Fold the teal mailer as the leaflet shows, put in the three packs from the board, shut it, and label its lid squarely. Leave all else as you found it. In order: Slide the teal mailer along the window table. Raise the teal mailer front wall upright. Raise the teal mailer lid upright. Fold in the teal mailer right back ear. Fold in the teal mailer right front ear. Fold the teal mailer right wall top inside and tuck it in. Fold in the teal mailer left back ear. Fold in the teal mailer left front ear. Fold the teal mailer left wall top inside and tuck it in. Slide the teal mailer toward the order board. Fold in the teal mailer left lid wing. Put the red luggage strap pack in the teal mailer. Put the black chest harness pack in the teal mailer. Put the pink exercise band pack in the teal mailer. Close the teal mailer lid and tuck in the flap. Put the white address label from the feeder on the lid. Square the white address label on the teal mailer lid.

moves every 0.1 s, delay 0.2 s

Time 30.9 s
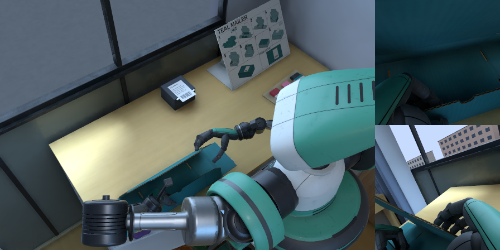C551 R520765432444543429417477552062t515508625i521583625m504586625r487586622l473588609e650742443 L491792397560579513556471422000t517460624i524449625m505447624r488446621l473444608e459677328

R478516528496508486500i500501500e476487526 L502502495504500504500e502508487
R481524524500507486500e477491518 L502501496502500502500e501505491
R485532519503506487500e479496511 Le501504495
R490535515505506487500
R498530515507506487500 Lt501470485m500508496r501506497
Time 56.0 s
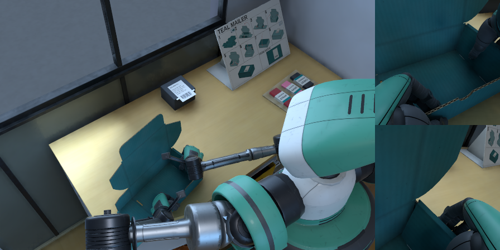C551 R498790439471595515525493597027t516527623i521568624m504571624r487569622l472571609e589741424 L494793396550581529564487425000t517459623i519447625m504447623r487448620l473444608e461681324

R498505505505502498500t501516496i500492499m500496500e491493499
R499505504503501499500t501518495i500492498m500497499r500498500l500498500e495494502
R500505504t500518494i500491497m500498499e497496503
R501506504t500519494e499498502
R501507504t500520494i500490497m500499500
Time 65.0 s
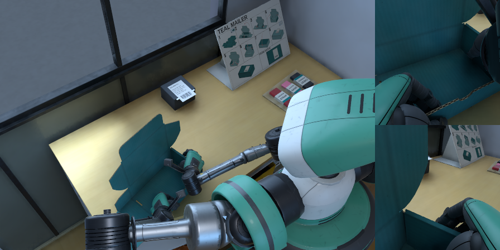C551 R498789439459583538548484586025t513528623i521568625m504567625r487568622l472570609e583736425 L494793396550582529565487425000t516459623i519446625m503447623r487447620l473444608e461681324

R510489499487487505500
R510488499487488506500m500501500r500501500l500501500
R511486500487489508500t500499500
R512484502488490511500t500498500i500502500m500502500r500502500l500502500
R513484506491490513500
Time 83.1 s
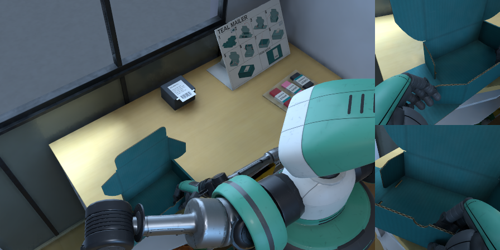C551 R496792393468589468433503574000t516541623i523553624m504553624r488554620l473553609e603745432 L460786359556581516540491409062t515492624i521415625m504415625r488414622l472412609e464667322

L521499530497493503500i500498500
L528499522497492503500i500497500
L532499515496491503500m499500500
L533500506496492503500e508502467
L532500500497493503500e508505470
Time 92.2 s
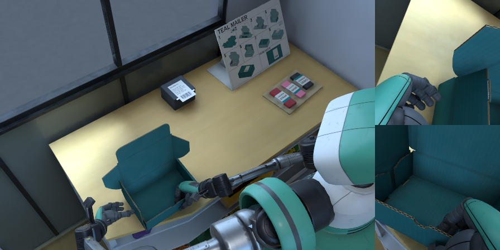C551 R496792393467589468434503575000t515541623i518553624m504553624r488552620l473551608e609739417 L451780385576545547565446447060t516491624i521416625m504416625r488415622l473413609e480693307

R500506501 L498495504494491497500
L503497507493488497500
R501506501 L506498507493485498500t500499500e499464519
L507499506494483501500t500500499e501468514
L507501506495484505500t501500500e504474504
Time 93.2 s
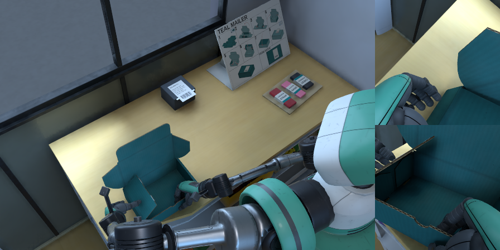C551 R496792393467589468434503575000t515541623i518553624m505553624r488552620l473551608e609739417 L455779390549559564582445487061t514492624i521416625m504416625r488416622l473414609e480671315

L506510506490494515500t501476497i499510499m501505499e501525482
L505511506489495515500t502469494i500514498m501508498r500505500l500505500e499525491
R501506500503500501500 L502511506489495516500t501472493i500514498m500510498e498527496
R501506500505500503500 L500512505490495515500t500485496i500506499m500506499r500507500l500506500
R501506499507500504500 L497511505490495515500t497509502i500494502m500501502r500504500l500503500
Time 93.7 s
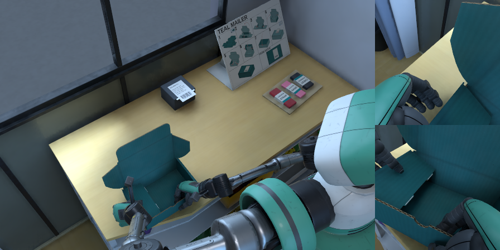C551 R496792393467589468434502575000t515541623i518553624m505553624r488552620l473551608e609739417 L457784392524579557594467505033t517475623i521430624m504424624r488421622l473420609e481678306

R501506499508500505500 L496512505490495515500t497510503i501494502r500501500l499500500
R501506499507500504500 L497511505490496514500t497505502i500497501m500498501r500505500l500504500
R501506500505500503500t499523489 L497509505490497512500t498490499i500505500m500501500r500506500l500507500
L497507506491498511500t500478495i500510498m500504498r500506500
L496507507491498511500t501472492i500512497m500506498
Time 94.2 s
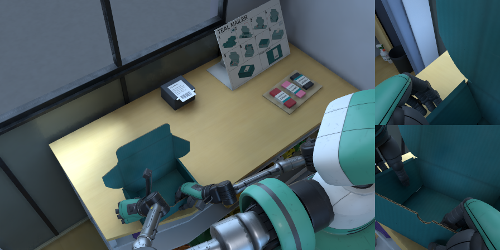C551 R496792393460589479434488574000t515542623i518554624m505553624r488552620l473551608e611742416 L456788393499590543598494516039t517481625i521428625m504426625r488427622l473425609e480694307

L494506506492498511500t502474491i500511497m500506498
L493506505492499510500t502472490i500510497m500505499
L492507504494499508500t501473490
Rt498521490i501481491 L491507503496499505500m500501500
R501506501 L491508501
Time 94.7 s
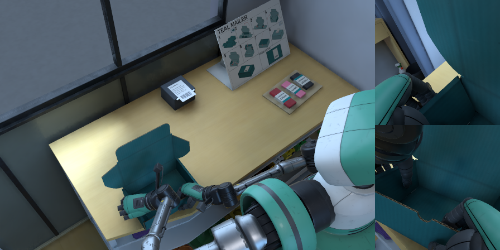C551 R496792393458589480434486574000t515542623i518555625m505553625r488552620l473551608e611742416 L455790395483594529598512518021t517471623i521435624m504434623r488432622l473430609e481708310

L491509500499500502500
Rt495521490i498484492
L492509499
L492510499t500475491
hold
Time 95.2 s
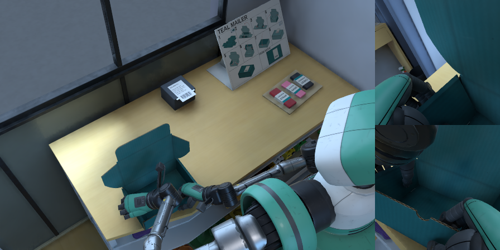C551 R496793393458589480434486574000t518543623i524556625m505554625r488552620l473551608e611742416 L455790395480594528597515519020t518470622i521434624m504434623r488432622l473430609e482711311

L491511499
L491511498500500500500
L491511497501500498500
L490510497503500495500
L490509497505499493500
L490508497505499492500
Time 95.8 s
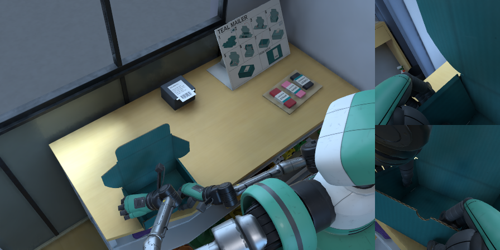C551 R496793393459589480434486574000t518543623i524556625m505554625r488552620l473551608e611742416 L455790395482594530597513518020t519469622i521434624m504434623r488432622l473430609e482710310

L490507498505499493500i499511497
L490507498504500494500
L491506498503500496500
hold
hold
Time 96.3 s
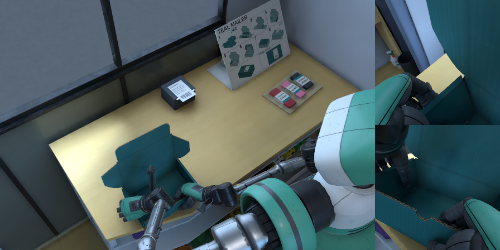C551 R496793393459589480434486574000t518543623i524556625m505554625r488552620l473551608e611742416 L455791395494592538598498519021t519471623i521436624m504434623r488432622l473430609e481703308

L492505498500500499500
Rt494520490i496483492m500491495r500498499 L492503498501500498500
L493501498503500496500
L494499498504500496500
L494498498503500496500t500474490
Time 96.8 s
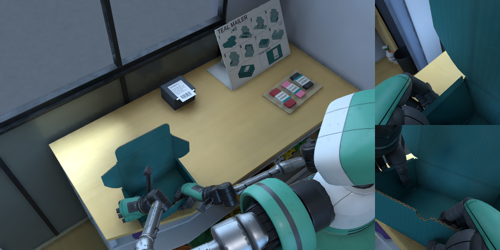C551 R496793393459589480434486574000t518543623i524556625m505554625r488552620l473551608e611742416 L455791394498591541598493519021t519471623i521436624m504434623r488432622l473430609e480700308

L495497499502500497500t501469488i500515496m500505499r500503500l500503500
L495497500502500499500r500506500l500505500
L496498501m500505500l500505500
Ri496482492 Lt501469487i499516495r500504500l500504500
hold
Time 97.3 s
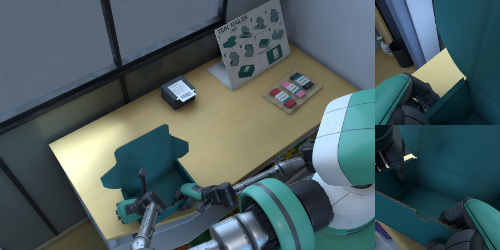C551 R495793393459589480434486574000t518543623i524556625m505554625r488552619l473551608e611742416 L454790394504589545597486519018t518470623i521436624m504438622r488434622l473432609e480696307

Lm500501499
Ri501480490
hold
hold
L500500500500500500500
hold
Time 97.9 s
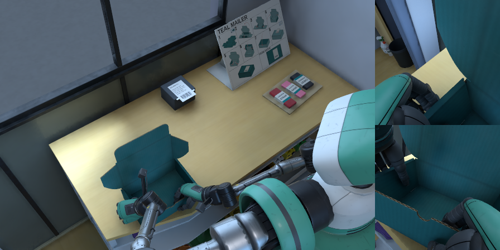C551 R495793393458589480434486574000t517543623i519555624m505554625r488552619l473551608e611742416 L455790394504589545597486519017t517469624i520436625m504440622r488438622l473436609e480696307

hold
Lt502470487i501518494m500501500
L500500500500500500500
hold
Rt494520490i501480491
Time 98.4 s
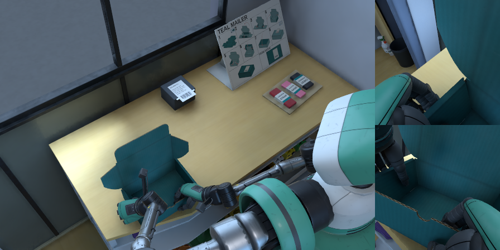C551 R495793393459589480434486574000t517543623i519555624m505553625r488552619l473551608e611742416 L455790394504589545597486520016t518468624i520435625m504439622r488438622l473436609e480696307

Lt502471487i499521492m500505499r500503500l500503500
hold
L497499502500501500500
L495499503499502501500i498522492
L494498503498502502500
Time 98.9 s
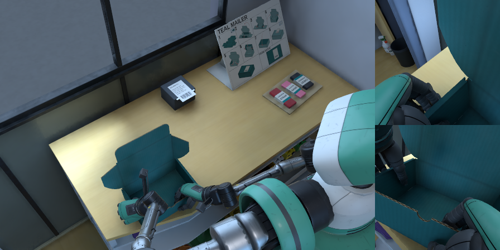C551 R496793393458589480434486574000t516542623i518555624m505553624r488552619l473551608e611742416 L455790393503589545597486520011t518465623i522436625m504440623r488440622l473439609e480696307

Ri502479490 L495498503496501502500t503474489i498519493m500501500
L495498503495501503500t501486495i499509497
L496498503494501503500t500499500i500499500m500499500
L496499503494501504500t500499500
L497499504494501504500t500499499i501498500m500498500r500498500l500498500
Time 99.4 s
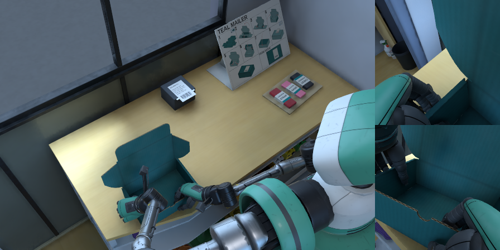C551 R495793393458589480434486574000t516543623i518555625m505553625r488552619l473551608e611742416 L454790394503591541598489519010t518465623i522438625m504442623r488441622l473439609e480699308

L499500504494501503500t501497499i501499500m500499500r500499500l500499500
L499499503493501503500t501497499i500499500m500499500r500499500l500499500
L499500503493501503500t501503499i500494500m500494500r500494500l500494500
L499500503494501503500t499508500i499491501m500491502r500491500l500488500
L499500503494501503500t498508500i500493501m500493502r500491500l500492500
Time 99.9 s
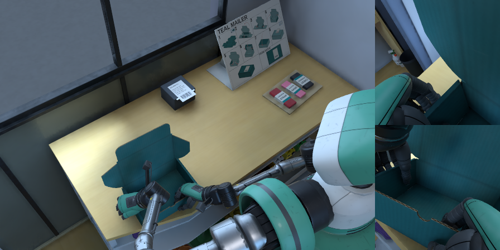C551 R496793393458589480434486574000t516542623i519555625m505553624r488552619l473551608e611742416 L453790396497596529598497518015t518469624i522437625m504441622r488440622l473438609e481705309

L501500503494501503500t498509500i499493500m500491502r500490500l500491500
L501500504494501504500t498506501
L500501503495500504500t499505501i499496500m500493501r500494500l499494500
L500504502499500505500
L501506501504499507500i500500501r500499500
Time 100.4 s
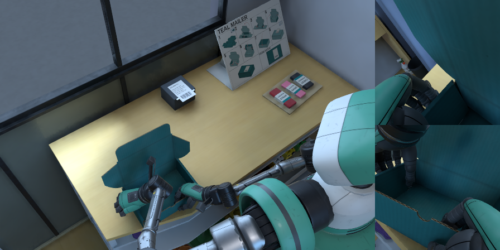C551 R496793393458589480434486574000t516542623i519555625m505553624r488551619l473551608e611742416 L453790397492598519599505516037t516479624i521426625m504428625r488427622l473425610e481711312

L502508500506499507500t500496500i500501500m500501500r500503500l500503500
L501508499507499506500t500491499i500503500m500502500r500503500
L500506499505499504500t499497500i500504500r500502500l500500499
L500503499t500496499i500504499r500503500l500503500
L500501499500499500500t501488497i500508498m500504499r500506500l500506500
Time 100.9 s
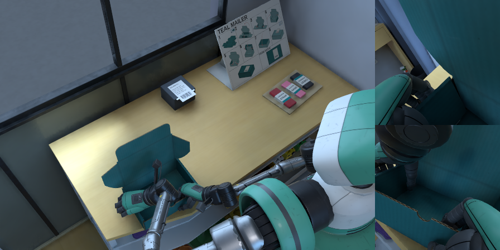C551 R496793393458589480434486574000t516542623i519555625m505553624r488551619l473551608e611742416 L453792397482596523597514518040t516480625i521425626m504426625r488426622l472424610e483715312

L500500498499499499500t500497500i500505500m500505500r500505500l500505500
L499499499499499498500t499499501m500505500r500505500l500505500
L498499499t499506501i500502501m500504500r500504500l500504500
L499500499498499499500i500505500m500505500r500505500l500505500
Rt493521490i500480491 L500500499498499498500i500506500m500505500r500504500l500505500
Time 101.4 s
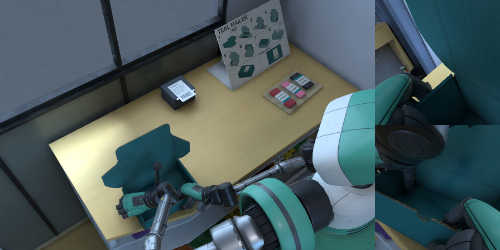C551 R496793393458589480434486574000t516542623i519555625m505553624r488551619l473551608e611742416 L453793397481595525597515520026t516473624i521433625m504431625r488432622l472430609e483715312

L500499499497499497500i500505500m500504500r500505500l500505500
Ri500481491 L499498500496499497500i500505500m500505500r500504500l500505500
Rt493522489i498484492 L499498500495499496500i500506500m500505500r500505500l500505500
L499498501495499495500m500505500r500504500l500504500
Ri499482491 L499499500495499495500i500501499m500505500r500505500l500505500
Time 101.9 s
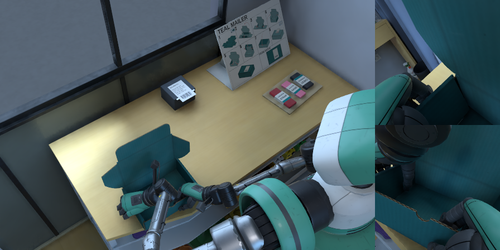C551 R496793393459589480434486574000t516542623i522554625m505553624r488551619l473551608e611742416 L453793396484597520597512521023t515477624i521440626m504438625r488439622l472438609e483715313

Ri496486493 L500499500495500496500i500500499m500505500r500505500l500505500
L500498500496500497500m500505500r500505500l500506500
L500498500497500497500m500505500r500504500l500504500
Ri496484493r501499500 L500499501498500498500t501490499i500504499m500501499r500502500l500501500
Lt502480496i499509497m500502498
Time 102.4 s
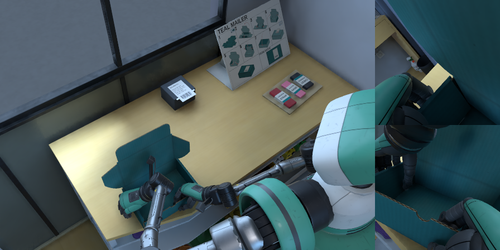C551 R496793393459589480434486574000t516542623i524555625m505552624r488551619l473551608e611742416 L453792396491599511598507521018t515477624i521441625m504446625r488447622l472445609e482716315

Rt495521490i497483492 Lt503470490i499515494m500505496
Ri499481491 Lt502477492i499514495
hold
Ri501479490 Lt501480493i499515494m501506497
Ri503478489 Lt501479492i499516493m501506497
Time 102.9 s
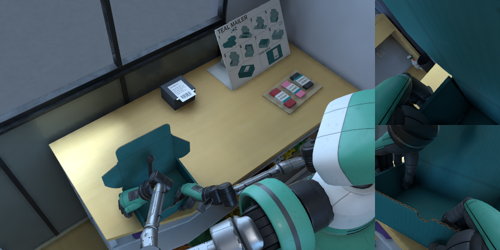C551 R496793393459589480434486574000t514542623i519555624m505553624r489551620l473551608e611742416 L453792396493599510598505521007t516467623i521442625m504448624r488449622l472446609e482717315

L500500500501499501500t501478491i500517492
Ri501480490 L500500500502499502500t501477491i500519492m500509497r500502500l500502500
L500499499505498504500t500484495i500515495m500507498r500504500l500504500
L501499499509498507500
Ri499481491 L501499499511497509500t499486496i499511496m501503499
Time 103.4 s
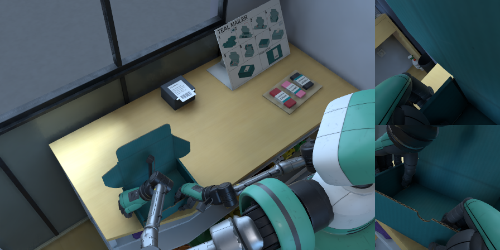C551 R496793393459589480434486574000t515542623i520554624m505553624r489551620l473551608e611742416 L453792396491599511597506522004t517466623i522444625m504450624r488449622l472446609e483717315

L501499500512496510500t499490497i499509497m501501500
Ri498482492 L501499500513495511500t499495499i499504499m500501500
Ri496485493 L501500500513495511500t501500500i501500500m500501500r500499500l500499500
Rt494522489i494487494 L501500500513496511500t501500500i500499500m500500499r500498500l500498500
Rt495523489m500493496r499500500 L501501500512496510500t501501499i500498499m500499499r500497500l500497500
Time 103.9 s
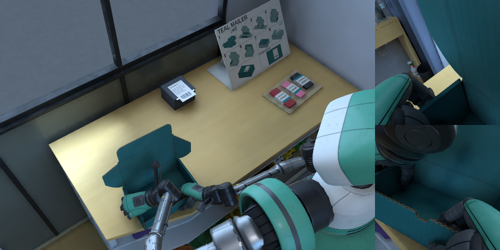C551 R496793393459589480434486574000t516541623i526554625m505552624r489551619l473551608e611742416 L453791396475593528594516531005t515467624i521445626m504450625r488453622l473450609e483717312

Rt496521490i498482491 L501504499509496508500
Ri499480490 L500506500506495505500i500499500
Rt497520491i500479490 L500508500503496503500e503510505
Ri502478489r501499500 L501512499502496501500t499497500i500501500m500499501r500495500l500496500
Ri499480490 L501515499501496501500t499495501i500499500m500492501r500493500l500493500
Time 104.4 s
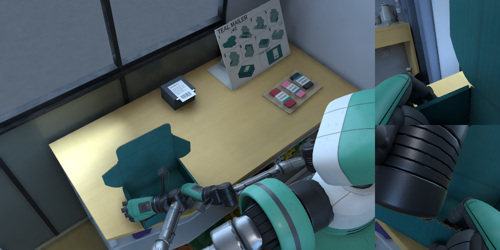C551 R496793393459589480434486574000t514542623i518555624m504553624r488552620l473551608e611742416 L452791396459581542588523542010t516471623i521443625m504449624r488450622l473447609e486721311

Ri498481491r500498500 L501515500t499493501r500493500l500493500
L501515500t499492500r500495500l501494500
Lt499491499r500497500l501497500
Rt496521490i496484492r501497499 Lt498491499
L500514500504497503500t498490499
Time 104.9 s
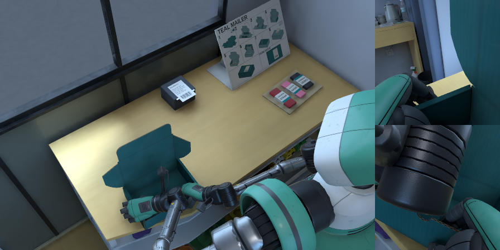C551 R496793393459589480434486574000t516542623i524555625m505553624r488551620l473551608e611742416 L452792396458582539587523544014t516470625i521442625m504441625r488442622l471440609e486722313

Lt498490498
Ri498481491m500493497 Lt498490497
Lt498489497
Lt498489497e510517502
Rt497520491i499480490r500496498 L499514501t497489496e516525497
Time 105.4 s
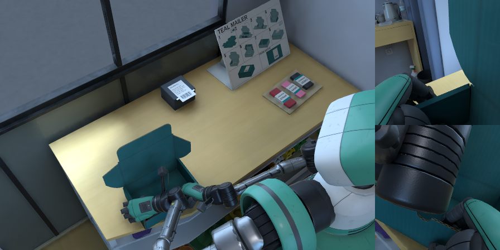C551 R496793393459589480434486574000t515542623i521555625m504553624r488551620l473551608e611743416 L453792396459582539587522543012t516468626i521442625m504441625r488441622l472439609e486722313

Lt498488496e522532493
Lt498488496e527536492
L499514500t498488496e531538492
Lt498488496e535539493
L499514500e539539495
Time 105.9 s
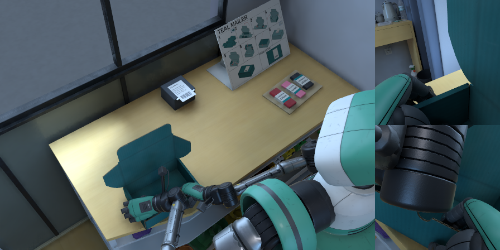C551 R496793393459589480434486574000t515542623i521555625m504553624r488551620l473551608e611742416 L453792396460583539588522543011t515467625i521442625m504441625r488441622l471439609e491729309

L499515500t498487496e543539498
L499515500504496504500e545538501
Le547536504
Rr501495497 L499515500t498487495e549534507
Le551531511
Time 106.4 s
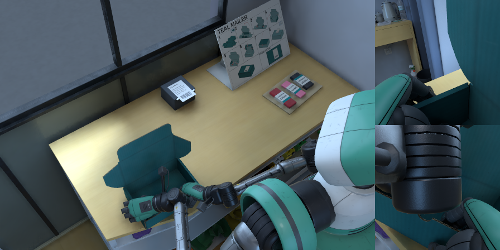C551 R496793394459589480434486574000t515542623i521555625m504553624r488551620l473551608e611742416 L453792396460583539588522543011t515467625i521442625m504441625r488441622l471439609e507743305

Lt497487495e543524512
L499515500504496504500
Lt497486496
L499515500
hold
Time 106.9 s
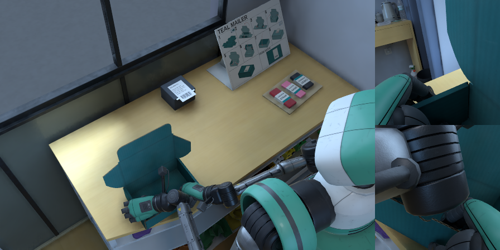C551 R496793394459589480434486574000t515542623i521555625m504553624r488551620l473551608e611742416 L453792396460583539588522543010t515466624i521442625m504441625r488441622l471439609e523754308

Lt497487496i500498500m500499500r500499500l502498500
L499514501t497490496i500497500m500498500r500497500l502497500
R498504498500500500500 L499513501t497488495i500499500m500499500r500499500l502499500
R498504498501500500500 L499510502t496494496i500496500m500496500r500495500l502495500
R499503498502500501500e502506494 L500507502t497491496i500499500m500499500r500499500l502499500
R499503498503500501500e503507493 L501504502t497497497i500494500m500495500r500495500l501494500
R499503498503500501500 L502501502504497503500t498495498i500499500m500499500r500499500l501499500
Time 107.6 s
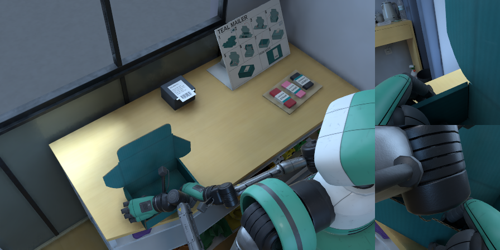C551 R496793394458589482434484574000t515542623i521555624m504553624r488551620l473551608e611742416 L453791396460583539587522543013t514466624i521438625m504438625r488437622l471435609e524754308

R499503498502500501500t498521490m500494497 L502498501504500501500t498500498i500496500m500496500r500496500l501495500
R499503498502500501500 L501495500503503498500t500500499i500499500m500499500r500499500l501499500
R499503498501500501500 L500493496503506494500t501505500i500496500m500496500r500497500l501496500
Rm501495498 L498491494503509490500t502507502i500499500m500498500r500499500l501499500
L498490493503512487500t502508503i500497500m500497500r500497500l500497500
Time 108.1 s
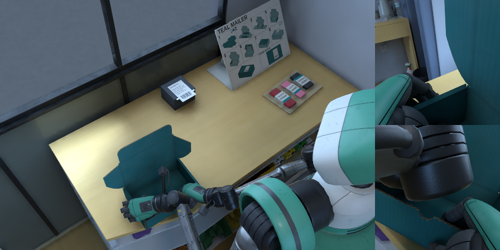C551 R496793393456589486435480573000t515542623i521555625m503553624r488550620l473551608e612744414 L454790396463582543589518541017t512466622i521434625m504434625r488433622l472431610e524753306

L498489493503514487500t502506502
L498489492504514487500l500498500
L498488492504513486500
L498486491506512486500
L497485490508511487500t500501500m500499500r500499500
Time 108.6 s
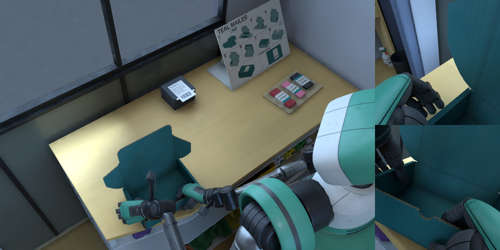C551 R496793393456589486435480573000t515542623i521555625m504553624r488550620l473551608e613744414 L454785393493584553598495520029t515475624i521431625m504431625r487430622l472428610e518745295

L496485489509508487500e491477482
L494485489509505485500t500501500i500499500l500499500e491480487
L492487492507501484500t500501500
Rt498520491m500494497r501494497 L491490496504498483500t500502500m500499500r500499500
L491492498502496482500i499499500l500499500
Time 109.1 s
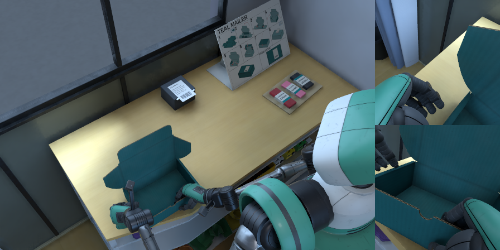C551 R496793393456589486435479573000t515542623i521555625m504553625r488550620l473551608e612744414 L454777388520576562596472504030t515476624i522431625m504430625r487429622l472428610e513733286

L490493499502494481500m500499500
L490494498501494481500i500499500
Rm501495498 L490494498501494481500t500501500i500499500m500499500r500499500l500499500
L490494498501494482500
L490495498501494482500i500499500m500499500l500499500
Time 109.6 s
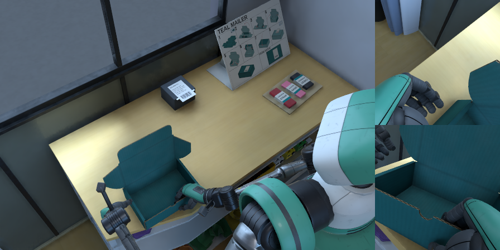C551 R496793393456589486435479573000t515542623i521555625m503553624r488550620l473551608e612744414 L449772387539562568580440509034t515477624i521429625m504429625r487428622l472427610e506731289

L490495498501494481500r500499500e484492511
L490495498501495481500t500501500i500499500m500499500l500499500
R502502501 L493494500500495482500i500499500m500499500r500499500l500499500
R505502503499499499500 L498492502498494482500l500499500
R509502508498498498500 L505491505496494482500t501502500i500499500m500499500r500499500l500498500
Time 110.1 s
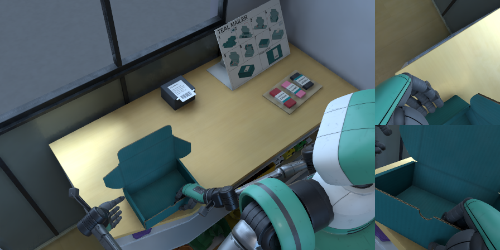C551 R496793393456589486435479573000t515542623i521555625m504553625r488550620l473551608e612744414 L445769386550545574554417514036t514478624i521428626m504428625r487427622l472425610e498728295

R514502513498497498500 L511489509495495483500
R517502516498497498500 L515488511493495483500i500498500m500498500r500498500
R518501517497496497500e517495521 L517488512492495483500i500499500m500499500
R518501517496496497500e516493521 L518488512493495483500t500502500i500498500m500498500l500499500
R518501518497496497500e517493520 L518488512493495483500i500499500m500499500
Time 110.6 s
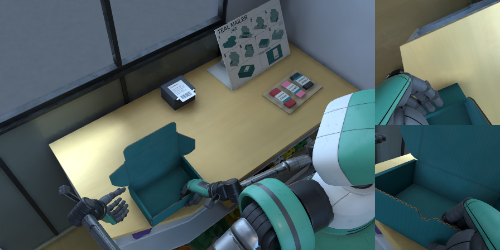C551 R502793398459589481432484571000t515542623i521555624m504553625r488550620l473551608e618744419 L449763390555536576524407527039t515480624i521426626m504426625r487425622l472423610e492724301

R518501517497496497500e517493518 L518488511493495482500i500498500m500498500r500499500l500498500
R518501517497496497500e517492517 L518488511493496482500i500499500m500499500
R518500517497497497500e517491516 L518488512493496483500t500502500i500499500m500499500r500498500l500498500
R518500517497497497500e516490516 L517488512493495483500
R518500516496496497500 L518488512493495482500i500499500m500499500r500498500l501498500
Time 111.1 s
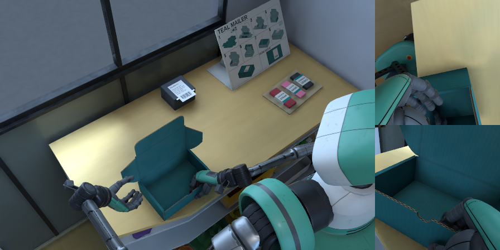C551 R511793406465590473426491567000t515541623i521554624m504552625r488550620l473551608e626741429 L459757396558528576491409540043t515482624i521424626m504424625r487424622l472422610e488721306

R518500516496496497500 L518488511493495482500l501499500
R518500516497496497500t499522490r501494496 L518488511493495483500t500501500i500498500m500498500r500498500l500499500
R517499516497496497500 L518488512493495483500e497499509
R516500515497497497500 L516486513493496483500t500501500e494494509
R515500514497497498500 L513484514494496485500e494495511
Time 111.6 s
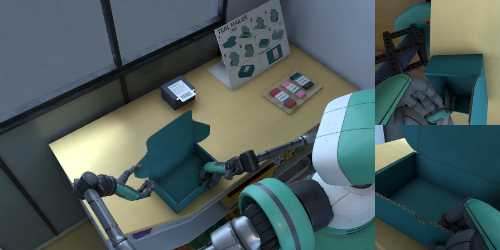C551 R520793413471590467422498562000t515541623i521554624m504552625r489550619l473551608e634735436 L467751401558521579464420548046t515484624i521423626m504423625r487422622l473420610e485721312

R512501511498497498500r500495497 L506482518495497488500e494496516
R508502508 L497477523497498492500e492494524
R503503503499499499500 L491478522499499496500e492493524
R502503501 L491483517e494493518
L494490509e496494510
